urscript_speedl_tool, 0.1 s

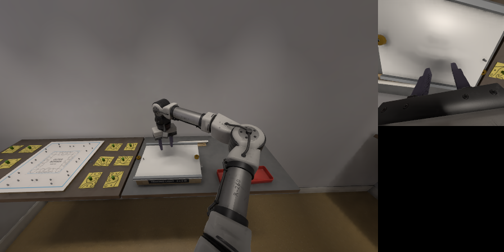R -121 454 509, -1 100 0, -89 0 -45, 45. Base. Camera 589, 0 54 84, 100 0 0

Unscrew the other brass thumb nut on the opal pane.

speedl(in_tool([0.070, -0.169, -0.007, 0.00, 0.00, 1.78]), a=5)
rq_move(152)
set_base([0.000, 0.000, 0.00])
